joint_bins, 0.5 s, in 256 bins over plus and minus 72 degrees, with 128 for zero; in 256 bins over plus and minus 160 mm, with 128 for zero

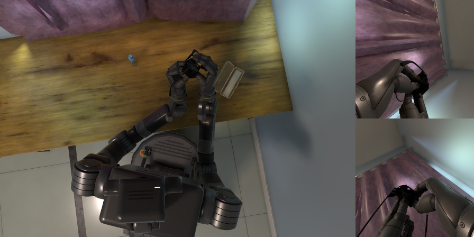R joints 12 -8 -13 106 153 -23 -85, 484 -23 402, 43 79 43, 44 -60 67, 0, tips 16 42 122, 22 57 125, 6 56 124, -10 43 56, -22 42 51. L joints 20 0 -42 99 51 50 32, 453 -12 410, 42 -54 73, -43 -83 -37, 0, tips 13 -36 126, 25 -48 125, 7 -51 128, -10 -43 56, -22 -42 51. Torso joints 312. Base. Camera 186 -44 1313, 9 3 -100, 23 -97 -1

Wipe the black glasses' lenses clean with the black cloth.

128 128 128 128 128 128 128 0 128 128 128 128 128 128 128 128 128 128 128 128 128 128 128 129 128 124 126 127 132 137 0 128 128 128 128 128 128 128 128 128 128 128 128 128 128 128 128 128 128 128
